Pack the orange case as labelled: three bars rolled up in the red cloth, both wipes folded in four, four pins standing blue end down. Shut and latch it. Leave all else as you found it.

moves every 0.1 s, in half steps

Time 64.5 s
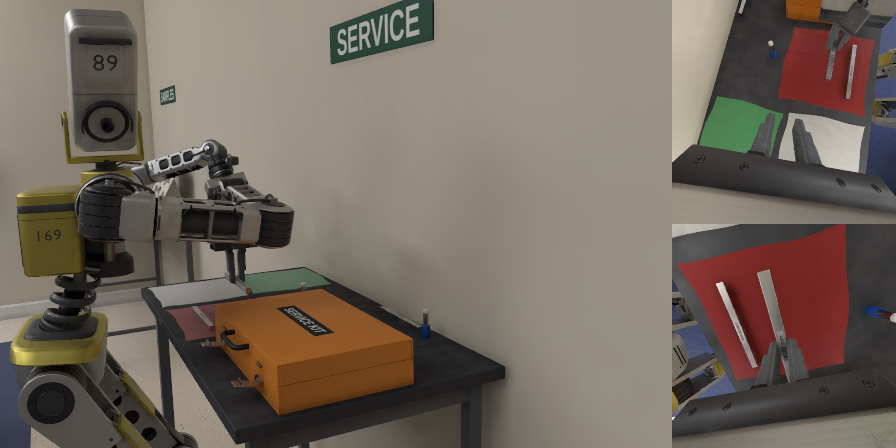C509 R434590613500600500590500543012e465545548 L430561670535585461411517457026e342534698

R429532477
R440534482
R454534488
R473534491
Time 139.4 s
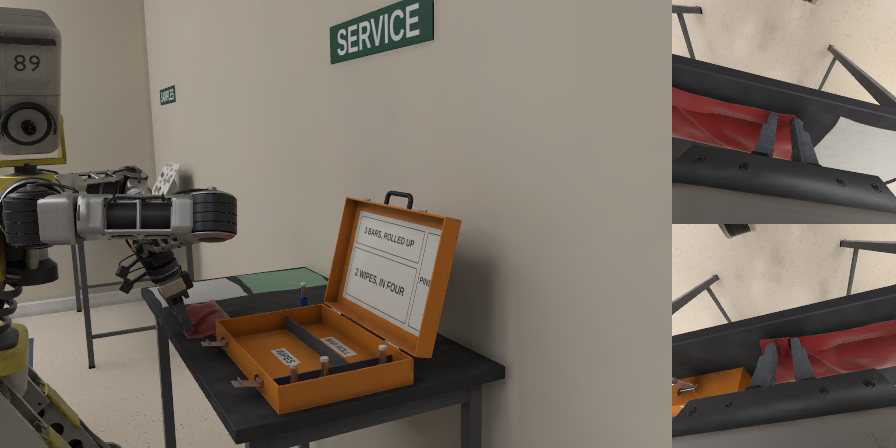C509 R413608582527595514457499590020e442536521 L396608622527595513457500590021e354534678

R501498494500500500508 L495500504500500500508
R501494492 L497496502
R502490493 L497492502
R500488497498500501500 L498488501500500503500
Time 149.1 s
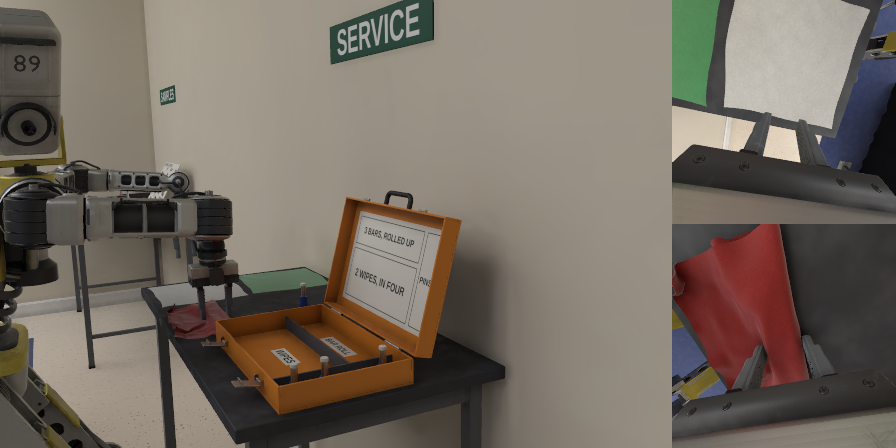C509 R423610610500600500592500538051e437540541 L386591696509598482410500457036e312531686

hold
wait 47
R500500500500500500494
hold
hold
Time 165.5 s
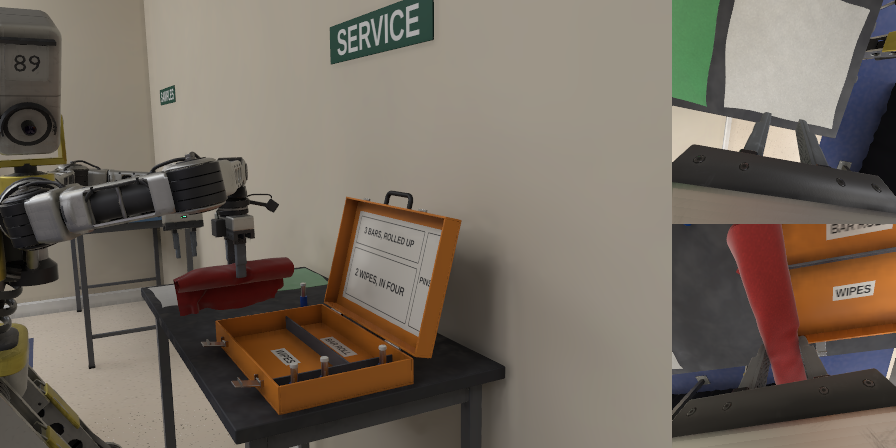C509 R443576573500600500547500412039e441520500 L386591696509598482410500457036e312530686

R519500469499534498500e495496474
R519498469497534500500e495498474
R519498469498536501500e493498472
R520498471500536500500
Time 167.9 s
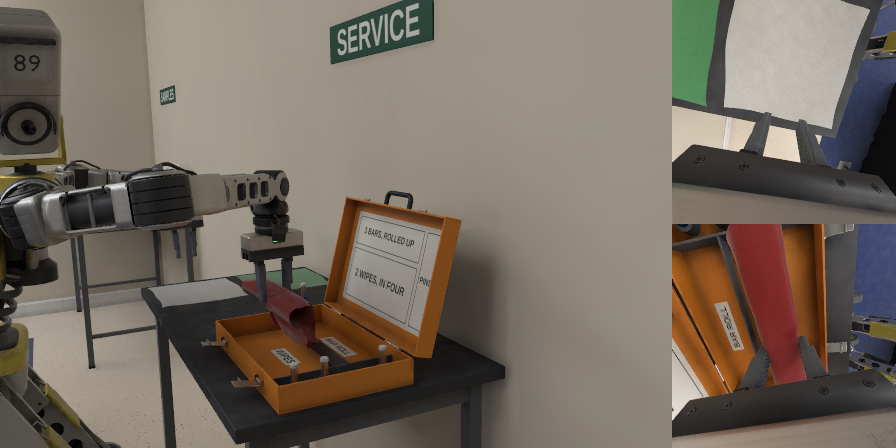C509 R467581541500600500411500454039e434524477 L386591696509598482410500457036e312530686

R514536504
R515538506500502500500
R516538508
R517534509
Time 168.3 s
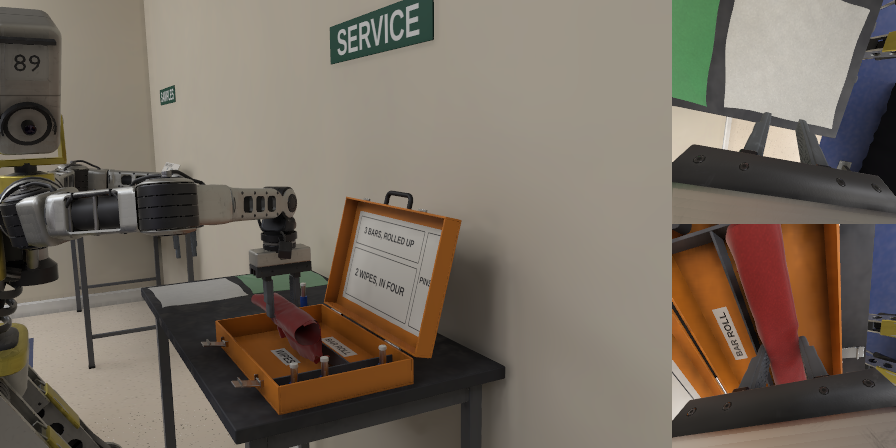C509 R470590542501600500410500457039e435527480 L386591696509598482410500457036e312530686

R521530511
R524524511
R526518513
R524514511
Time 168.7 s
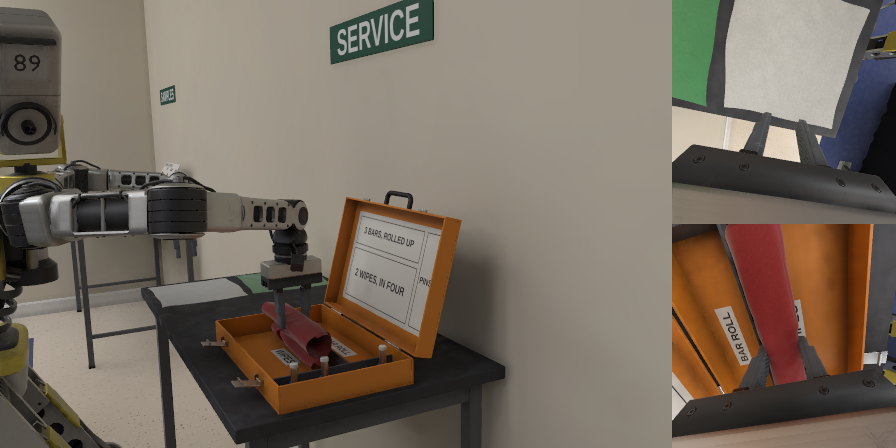C509 R475596545500600500410500457039e437529484 L386591696509598482410500457036e312530686

R520510509
R513506507
R508502504
R504500502
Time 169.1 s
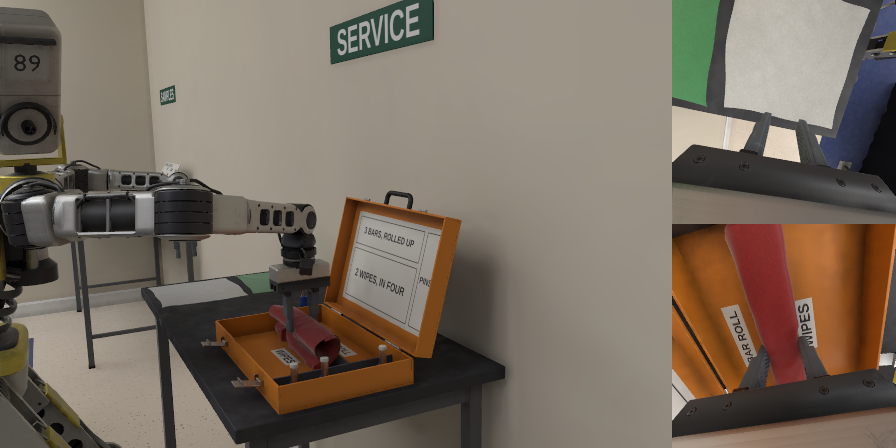C509 R478598546501600500410500457039e439530487 L386591696509598482410500457036e312530686

hold
hold
hold
hold
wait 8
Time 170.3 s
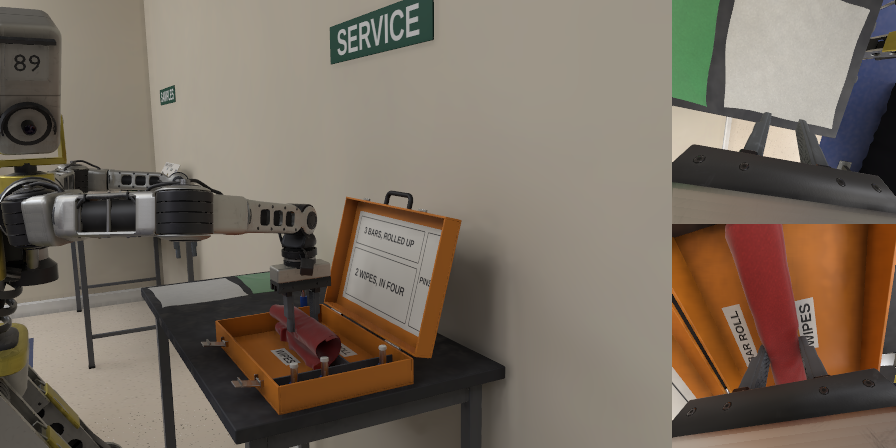C509 R479598546501600500410500457039e439530488 L386591696509598482410500457036e312530686

hold
hold
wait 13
R501500502
R504500502
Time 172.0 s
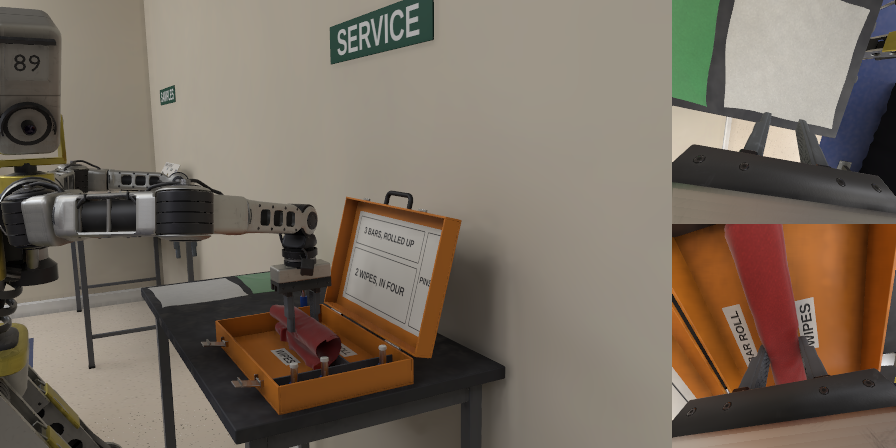C509 R479598547501600500410500457039e439530488 L386591696509598482410500457036e312530686

R508502504
R511504507
R515504509
R519502508
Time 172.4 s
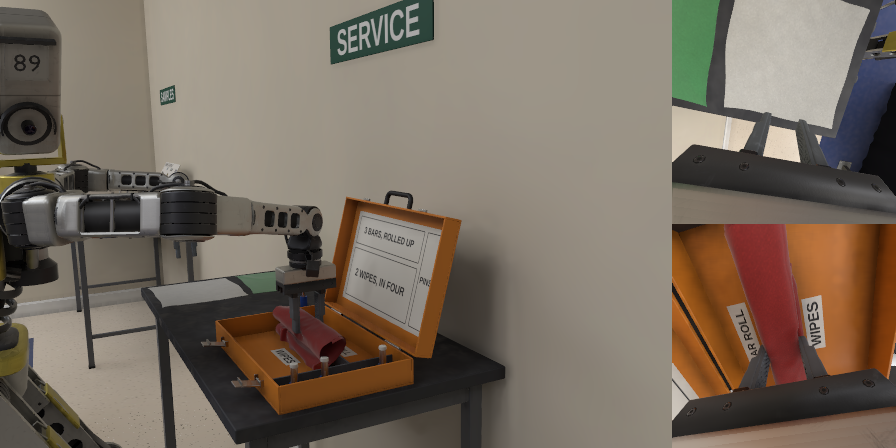C509 R482599548501600500410500457039e440531490 L386591696509598482410500457036e312530686

R520500509
R520500509
R520500509
R520500509
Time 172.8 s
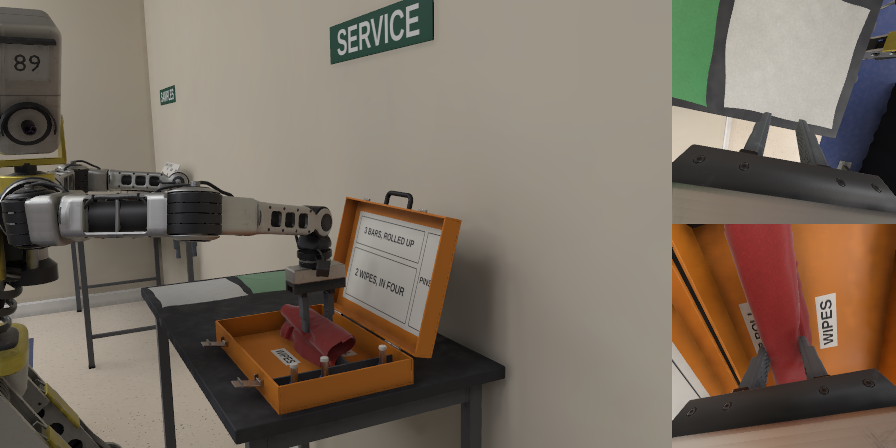C509 R486599550501600500410500457039e441532495 L386591696509598482410500457036e312530686

R520498512
R521498511
R520498509
R520498509
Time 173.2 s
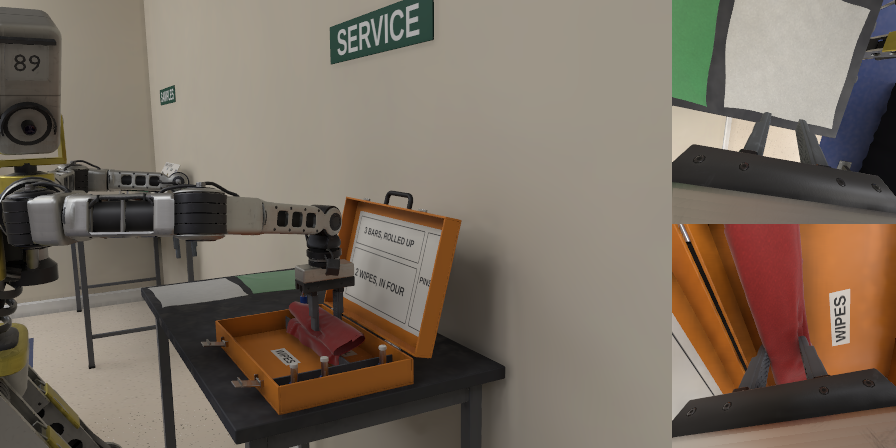C509 R491599553501600500410500457039e442532500 L386591696509598482410500457036e312530686

R517498509
R513500507
R510500503
R507498502
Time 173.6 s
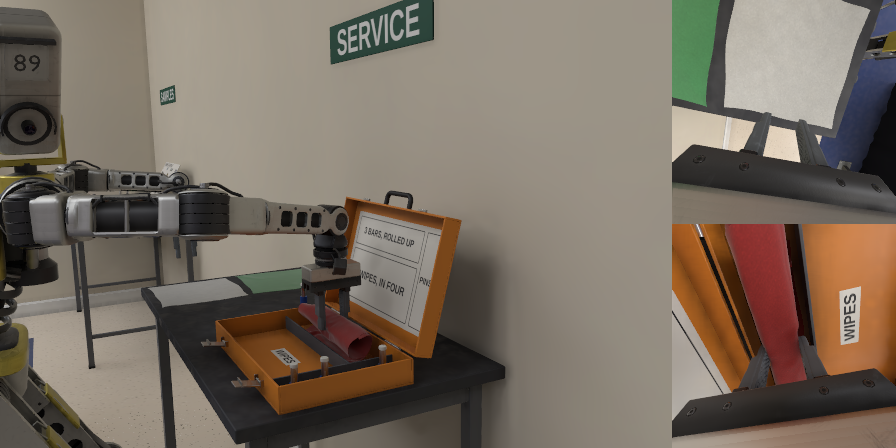C509 R494600554501600500410500457039e443533504 L386591696509598482410500457036e312530686

hold
hold
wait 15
R500500500
R500504500
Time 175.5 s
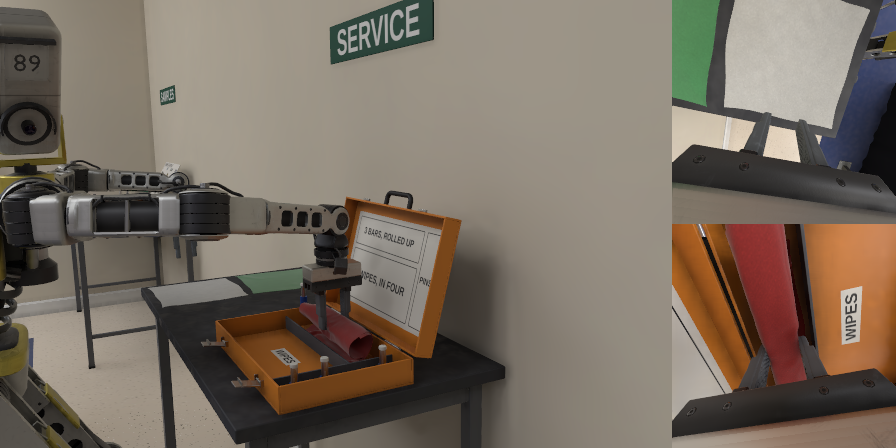C509 R494599554501600500410500457039e443533505 L386591696509598482410500457036e312530686

R498508501
R498510501
R499510498
R499510498
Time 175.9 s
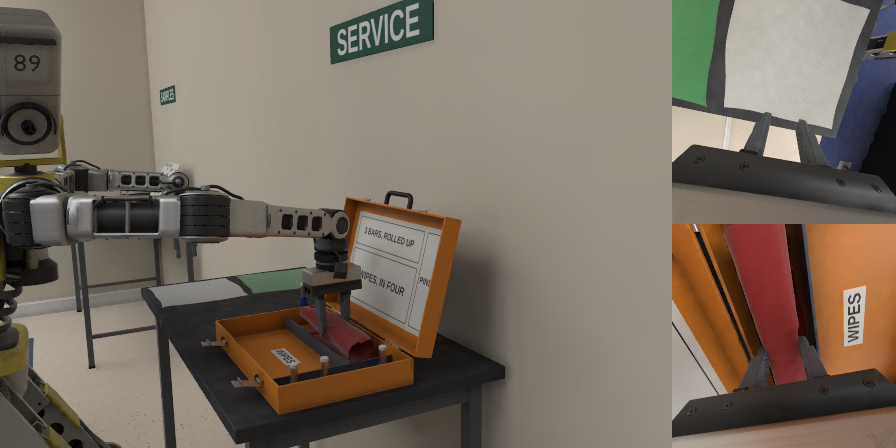C509 R494602554501600500410500457039e443534505 L386591696509598482410500457036e312530686

R499510498
R500510500
R500508500
R500508500
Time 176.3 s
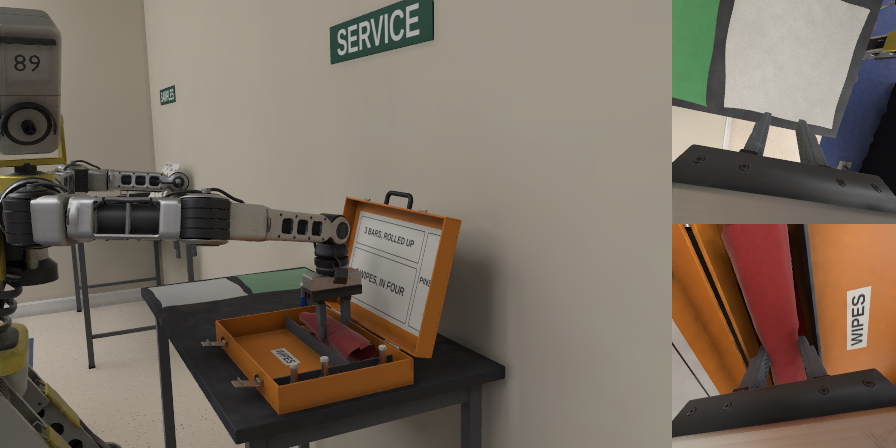C509 R494604554501600500410500457039e443535505 L386591696509598482410500457036e312530686

R500510500
R500510500
R498510501
R497508500
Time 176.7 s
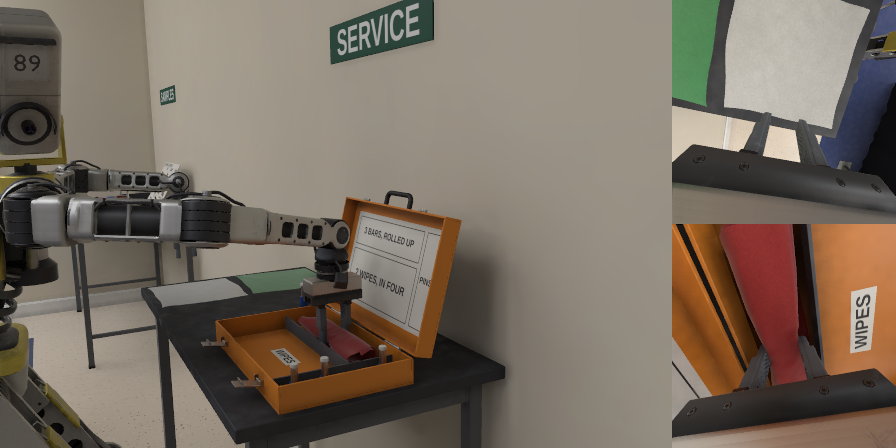C509 R494607554501600500410500457039e443537506 L386591696509598482410500457036e312530686

R499508498
R499506498
R500504500
hold
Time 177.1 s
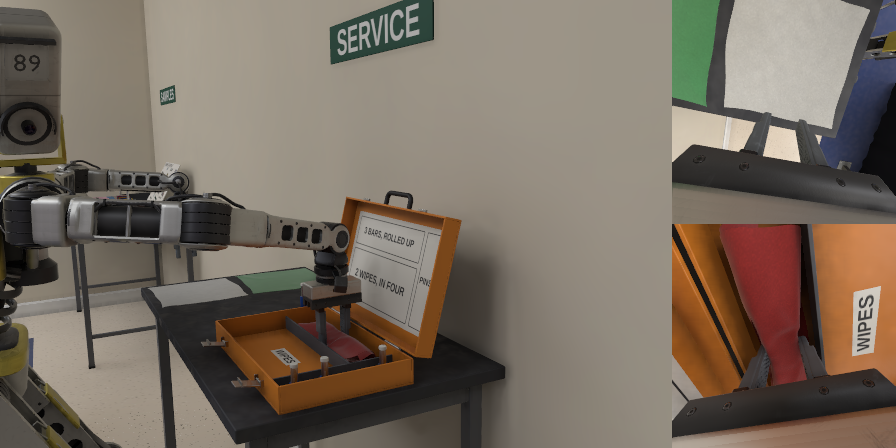C509 R494608554501600500410500457039e443537506 L386591696509598482410500457036e312530686

hold
hold
hold
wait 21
R498500501501500502510
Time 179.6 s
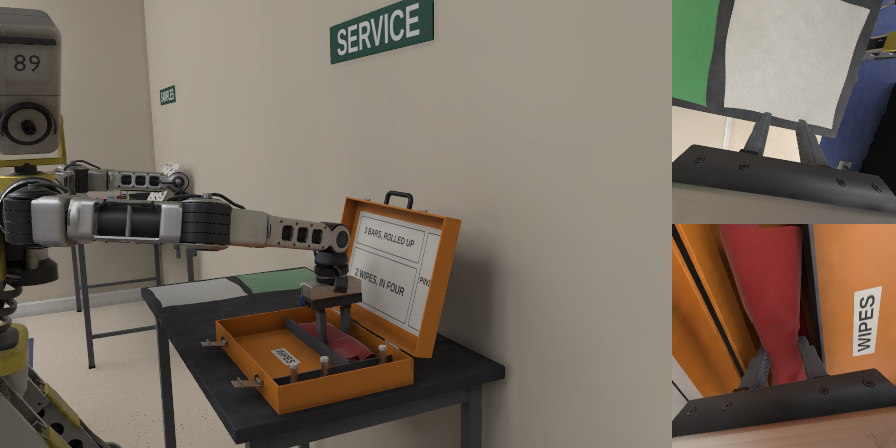C509 R494608554501600500410500457041e443538506 L386591696509598482410500457036e312530686

R498500501500500500505
R499502498500500500500
R502500499500500500506
hold
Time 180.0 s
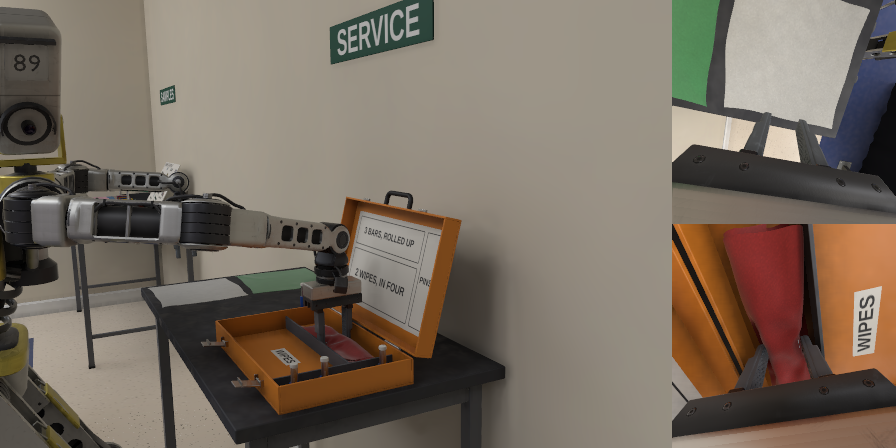C509 R494608554500600500410500457050e443538505 L386591696509598482410500457036e312530686

R500500500
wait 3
R500498500
R500496500
R500490500e501486502
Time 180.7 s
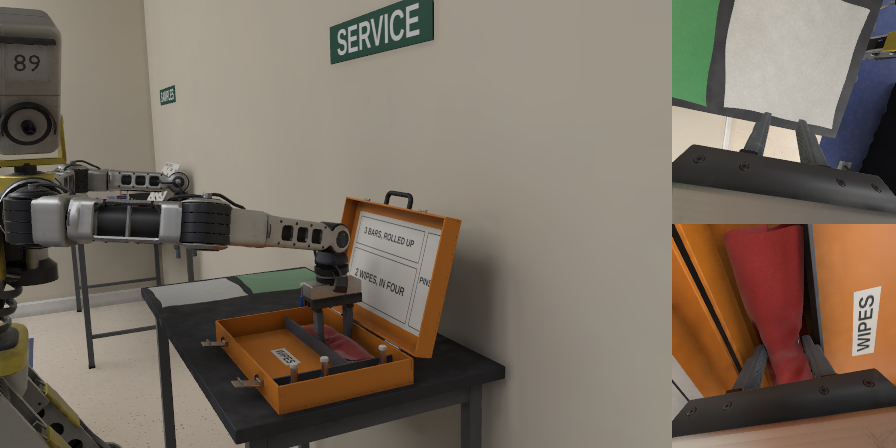C509 R494608554500600500410500457050e443537505 L386591696509598482410500457036e312530686

R500484500e500488497
R498480501e500488497 Le500502500
R500478500
R500474500
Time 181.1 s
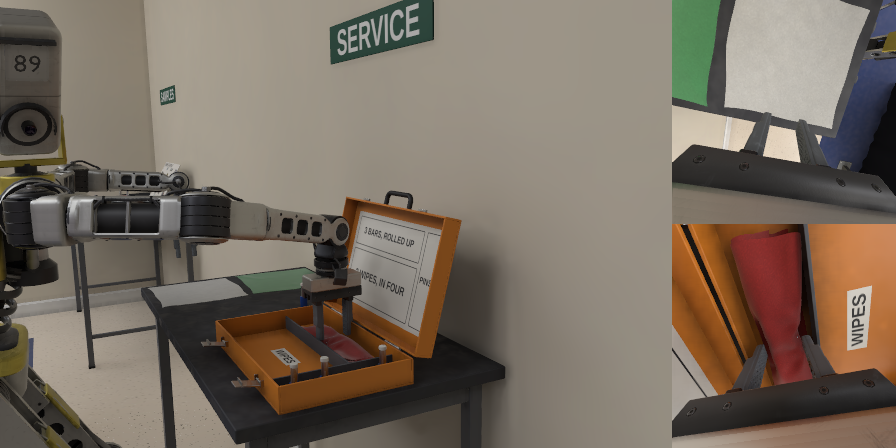C509 R494604554501600500410501457050e443534505 L386590696509598482410500457036e312530686

R499478498
R500474500
R500474500
R497472500
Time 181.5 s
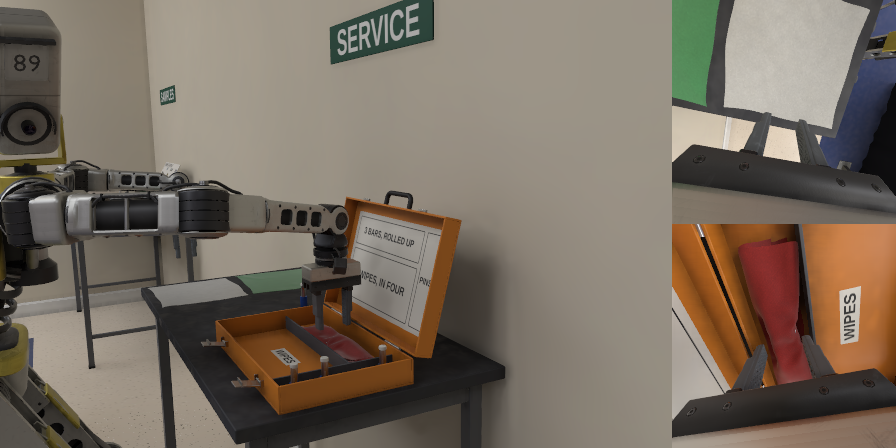C509 R494599554500600500410500457050e443532504 L386591696509598482410500457036e312530686

R496466501
R491460502
R490456503
R491458502
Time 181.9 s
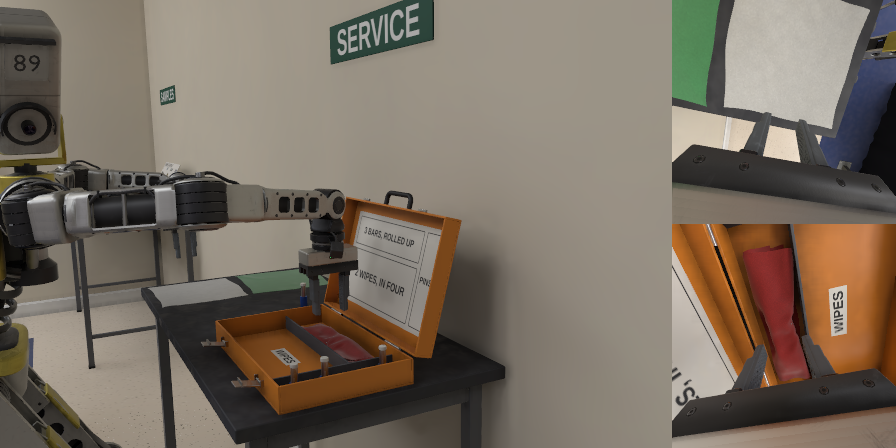C509 R492590554501600500410501457050e442528502 L386591696509598482410500457036e312530686

R491466502
R493476501
R496486501
hold
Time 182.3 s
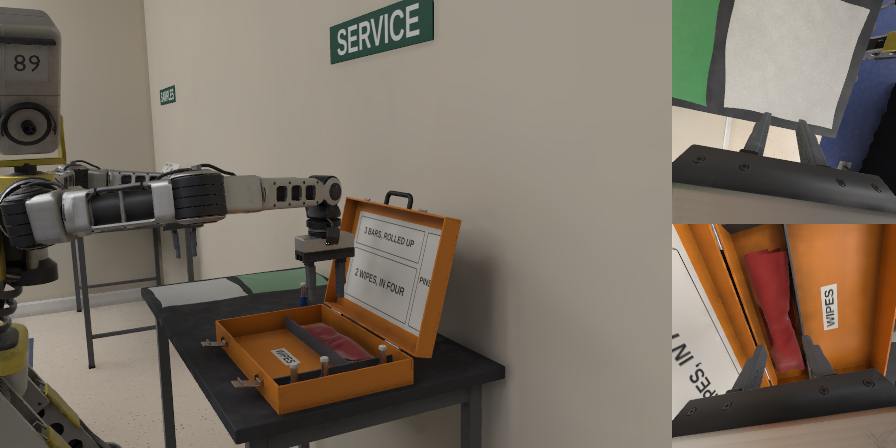C509 R491585554501600500410501457050e442525501 L386591696509598482410500457036e312530686

R500498500
hold
hold
R497500502500498500500
R494498505500494500500
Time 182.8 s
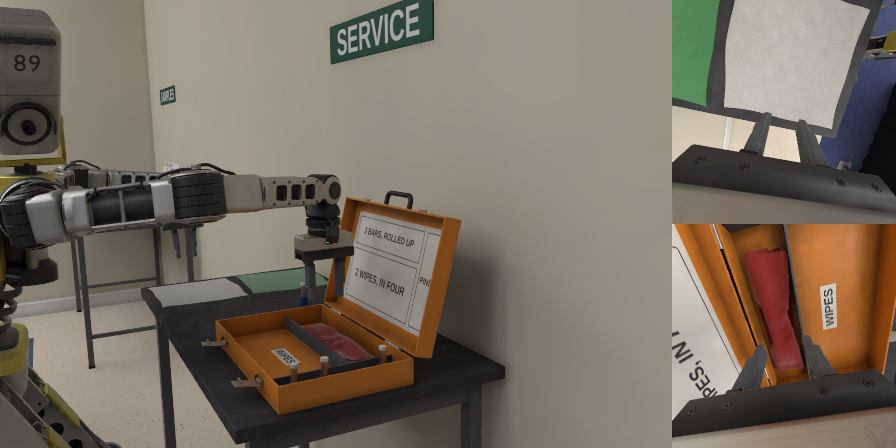C509 R490584555500600500410500456050e442525501 L386591696509598482410500457036e312530686

R485496510500488500500
R478496515500482500500
R469494519500476500500
R465492523500470500497
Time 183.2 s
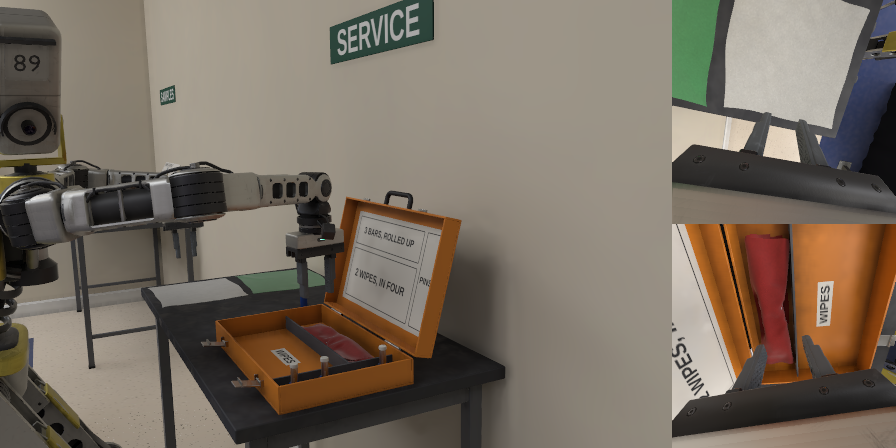C509 R485583558501600500418501442050e441525501 L386591696509598482410500457036e312530686

R460490527500468500500
R458490528500466500500
R458490528500466500500
R460490527500466500500
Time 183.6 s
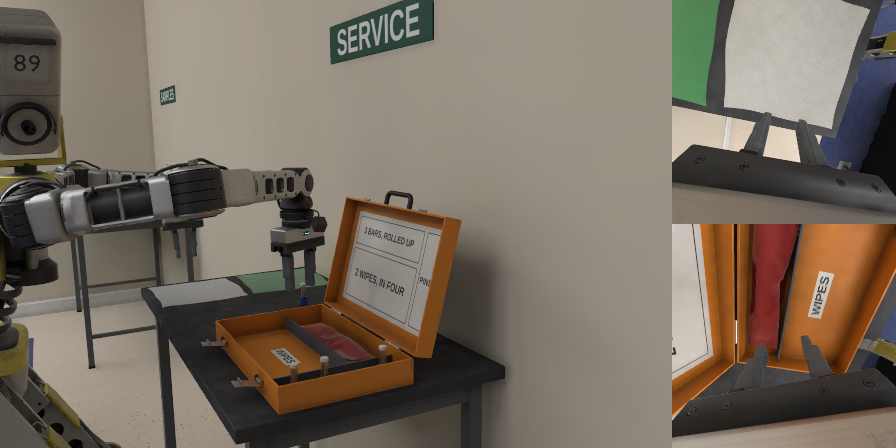C509 R476581564501600500435501424047e441523500 L386591696509598482410500457036e312530686

R461492528501468502500
R463494527501468502500
R464496529501466502500
R466498532502466499500
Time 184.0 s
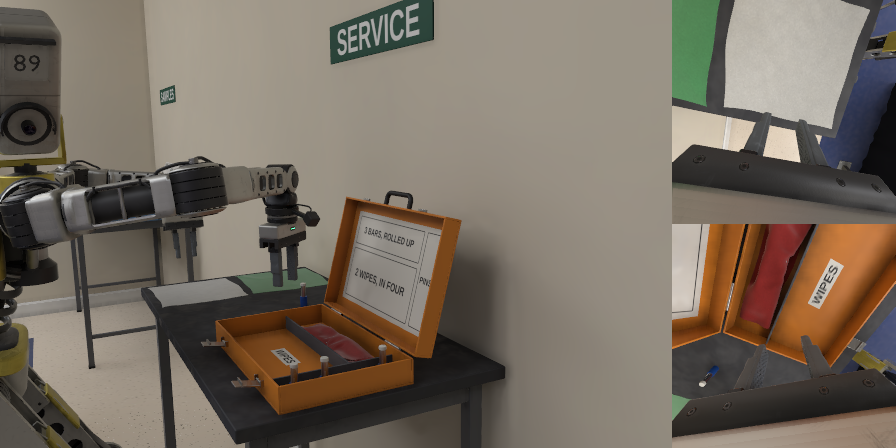C509 R468580570500600501457501410047e441523502 L386591696509598482410500457036e312530686

R469500532503468500500
R471500531503468500500
R472502532504466499500
R470502534504466499497
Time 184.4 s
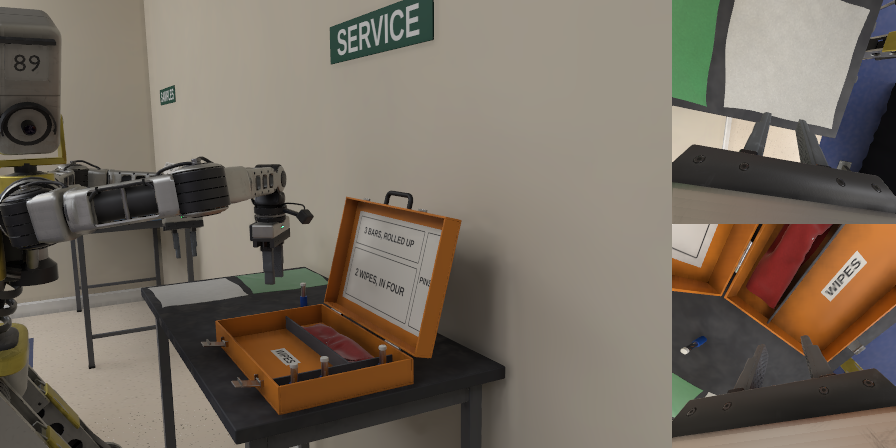C509 R462580577501600504480504402047e442523505 L386591696509598482410500457036e312530686

R470500534504466499500
R472500532504468499500e500492516
R472502530504468499500e501498517
R471502531503468500500e502504522
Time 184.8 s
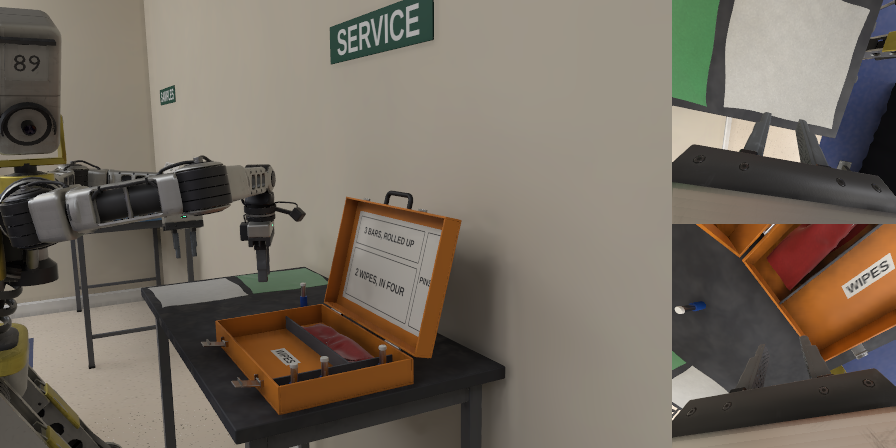C509 R455580584500600507505507400044e442523509 L386591696509598482410500457036e312530686

R472502532503468500500e501504524
R473500534504466499500e501502520
R472500532504466499500e500502523
R471502531504468499500
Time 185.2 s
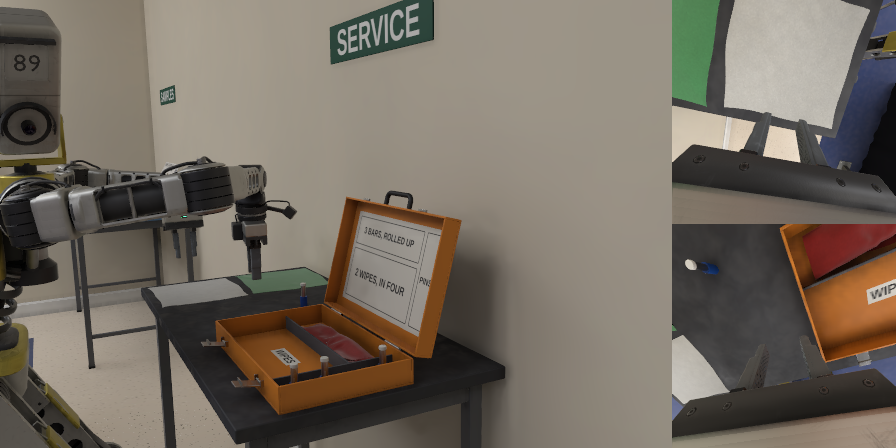C509 R449580591498600509530509405044e442523514 L386591696509598482410500457036e312530686

R472502532504468499500
R470502534504466499500
R470502534504466499500
R472502532504468499497
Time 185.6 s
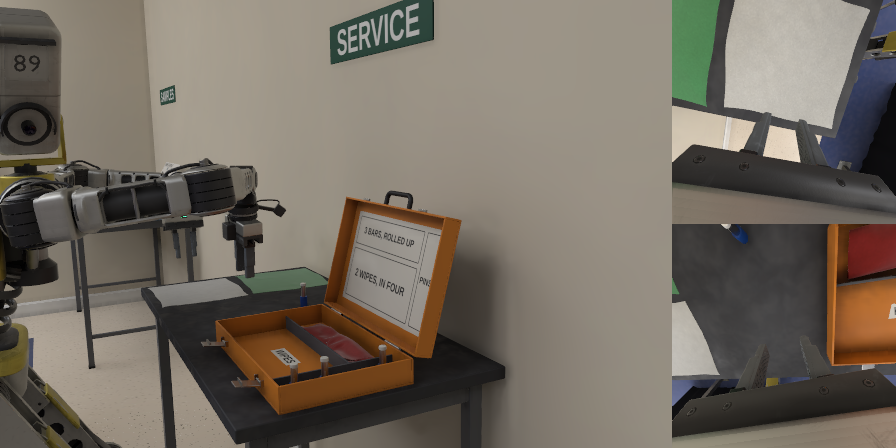C509 R443581598497599511553512416044e442524519 L386591696509598482410500457036e312530686

R475502533504468499497
R473504534504468499500
R473508537504468499500
R473510540505468496500
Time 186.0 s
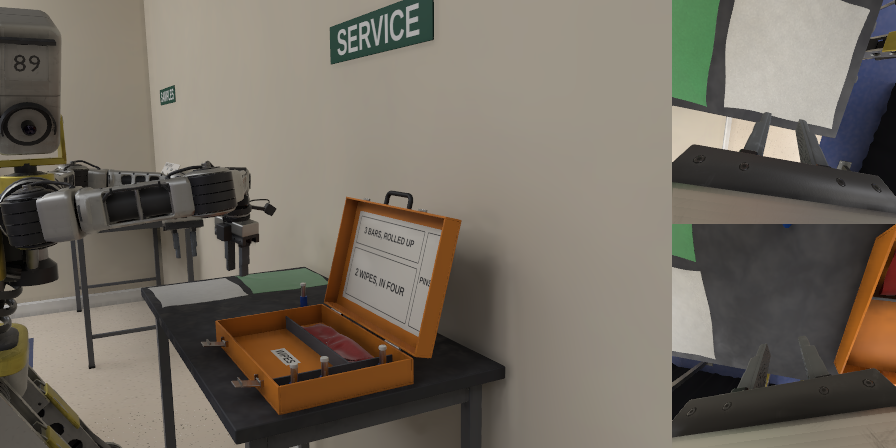C509 R437582606494599513572513431041e441526525 L386590696509598482410500457036e312530686

R473512540506466495500
R474512538506468495500
R475514540506468495500
R474514541506468495500
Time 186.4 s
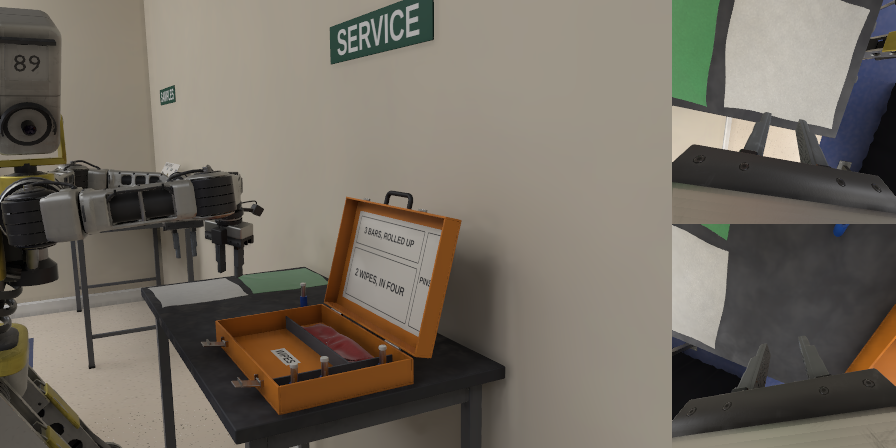C509 R431585614494598516587513452041e440528533 L386591696509598482410500457036e312530686

R474514541506468495500
R475512540506468495500
R475512540506468495500
R475512540506468495500
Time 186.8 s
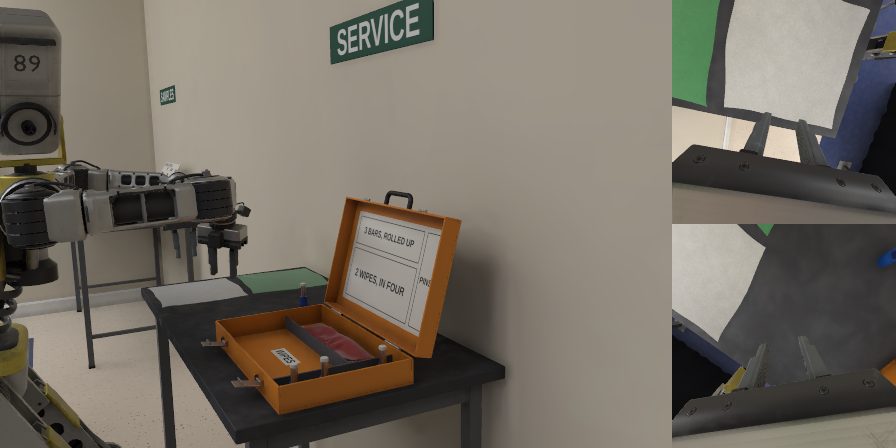C509 R426588623494598519596511475041e437530540 L386591696509598482410500457036e312530686

R475514540506468495500 L500502500
R474514541506468495500 L500506500
R474514541506468495500 L500510500
R474512541506468495497 L500514500
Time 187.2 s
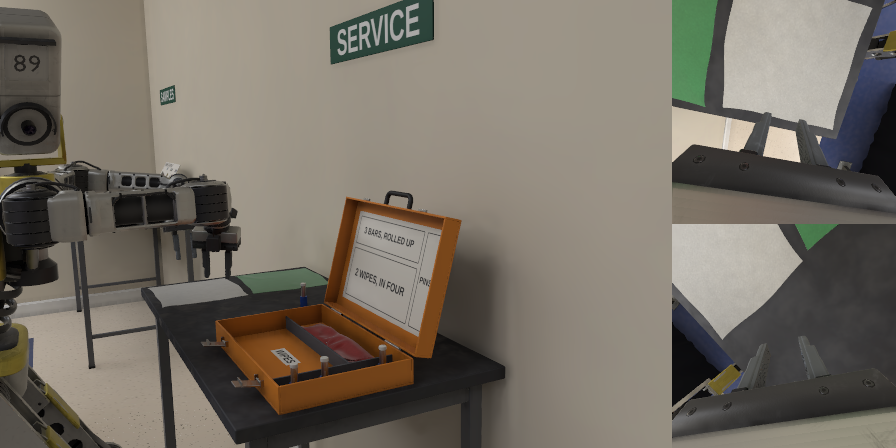C509 R420591632492597522600508499039e434533548 L386592696509598482410500457036e312531686

R474512541505468493500 L500520500
R474514541505466493500 L500524500
R475514540506466495500 L500526500
R477514539506468495500 L500526500
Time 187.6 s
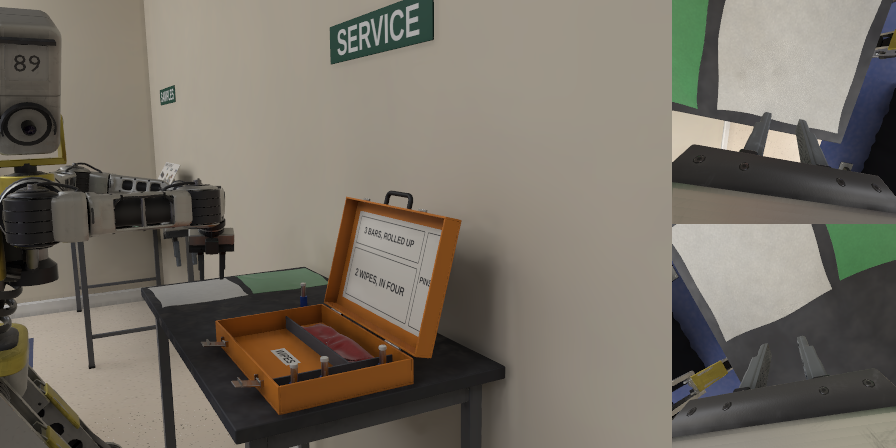C509 R415593641490597523597504525038e429536555 L386597696509598482410500457036e312532686

R476516537506472495500 L500526500
R476520534505476496500 L500528500500498500500
R481526531503480498500 L501528502
R485534527503486498500 L501528502500500500503
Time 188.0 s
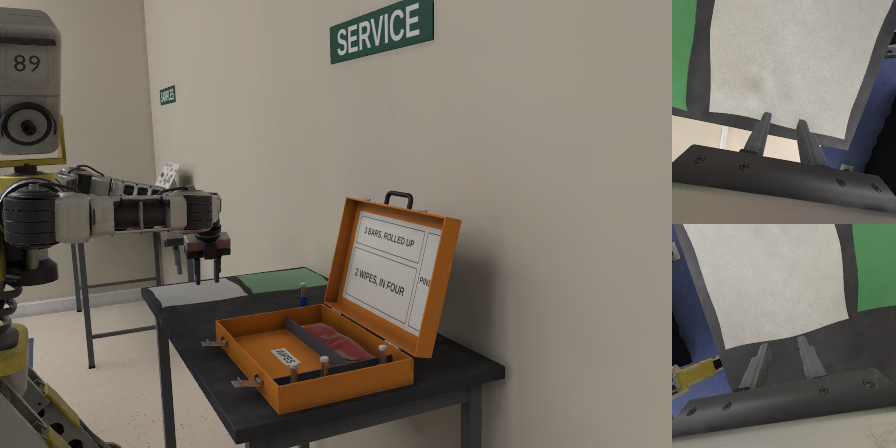C509 R410599648488596524591500541038e423539562 L386603696509598482410500456037e313533686

R489540521502492499500 L500526500
R491540515 L499524498
R493536511 L500520500
R495530509 L501516502
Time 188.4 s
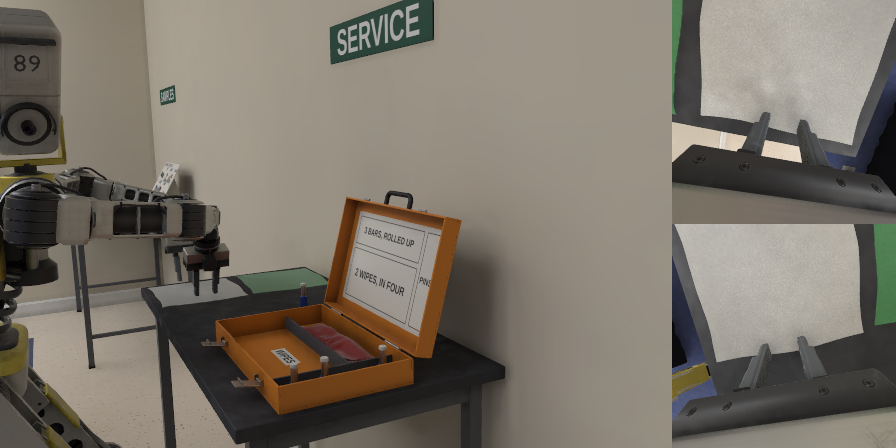C509 R408607651488596524590500543038e419544566 L386608696509598482410500456039e314534686

R498522507 L500512500
R500512503
L502502499
R500502500
